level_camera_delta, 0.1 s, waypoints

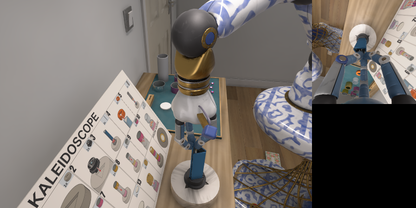R 67 361 317, 4 100 -4, -93 5 36, 0, tips 0 -10 147, 6 4 145, -6 3 146. Base. Camera 1364, -3 61 79, 100 5 0

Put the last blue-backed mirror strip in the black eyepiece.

R500508500500500500499t499515491i491489492m511488491 B500500500
